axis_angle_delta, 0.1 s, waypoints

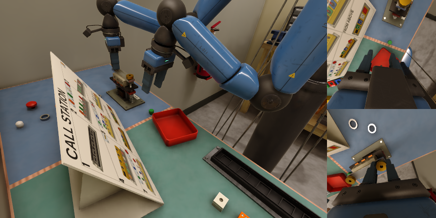R 616 -124 140, 0 0 -100, 40 -92 0, 29. L 441 74 158, 22 -9 -97, -61 -79 -7, 50. Base. Camera 404 579 440, -1 -80 -60, -100 -2 5

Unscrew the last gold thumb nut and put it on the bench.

right position: 0.0 0.0 0.0; rotation: 0.00 0.00 1.00 22.8; gripper: 0.0
left position: 0.0 0.0 0.0; rotation: 0.23 -0.08 -0.97 18.8
base: 0.0 0.0 0.0
